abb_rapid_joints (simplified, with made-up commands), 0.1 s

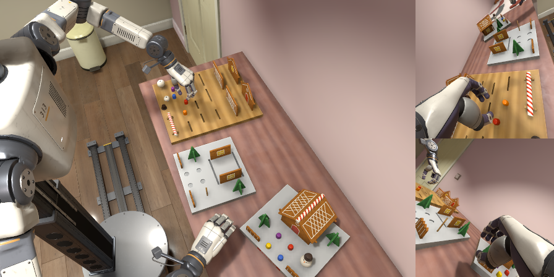R joints -3 51 -26 95 -27 25 66, 489 -228 111, 46 49 -74, 52 53 67, 30, tips 15 24 124, 21 69 126, 4 69 125, -12 70 122, -27 72 109. L joints 25 76 -56 104 85 -30 -25, 452 352 108, 0 0 -100, -75 66 0, 29, tips 15 -24 124, 24 -69 125, 6 -69 125, -10 -40 65, -21 -39 58. Torso joints 890. Base. Camera 463 -589 1070, 4 59 -81, 98 -16 -7
T_ROB_R: MoveAbsJ [-3.3,50.8,-26.4,94.7,-27.1,25.2,66.4], v10, fine, tool0;
T_ROB_R: g_MoveTo 30.1;
T_ROB_R: Set_thumb [15.0,24.1,124.1];
T_ROB_R: Set_index [21.0,69.4,125.5];
T_ROB_R: Set_middle [4.1,68.9,125.4];
T_ROB_R: Set_ring [-12.4,69.7,121.7];
T_ROB_R: Set_little [-27.5,72.0,109.2];
T_ROB_L: MoveAbsJ [25.1,75.7,-55.9,103.5,84.8,-29.6,-25.1], v10, fine, tool0;
T_ROB_L: g_MoveTo 29.3;
T_ROB_L: Set_thumb [14.9,-24.5,123.8];
T_ROB_L: Set_index [23.9,-68.5,125.1];
T_ROB_L: Set_middle [5.9,-69.1,124.9];
T_ROB_L: Set_ring [-9.6,-40.1,64.7];
T_ROB_L: Set_little [-21.2,-39.3,58.4];
Set_torso [890.4];
Set_base [0.0,0.0,0.0];

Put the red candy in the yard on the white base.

T_ROB_R: MoveAbsJ [-3.2,50.9,-26.4,94.8,-27.1,25.2,66.6], v10, fine, tool0;
T_ROB_R: g_MoveTo 30.2;
T_ROB_R: Set_thumb [15.1,23.6,124.5];
T_ROB_R: Set_index [21.0,68.8,125.7];
T_ROB_R: Set_ring [-12.5,70.2,121.8];
T_ROB_R: Set_little [-27.4,72.2,109.2];
T_ROB_L: MoveAbsJ [25.2,75.3,-59.5,98.1,89.3,-25.2,-29.5], v300, fine, tool0;
T_ROB_L: g_MoveTo 32.5;
T_ROB_L: Set_thumb [14.9,-23.0,124.4];
T_ROB_L: Set_index [23.9,-70.3,125.0];
T_ROB_L: Set_middle [6.4,-70.5,125.2];
T_ROB_L: Set_ring [-10.1,-40.0,66.3];
T_ROB_L: Set_little [-20.6,-39.3,59.3];
Set_torso [889.5];
Set_base [0.1,-0.2,0.0];
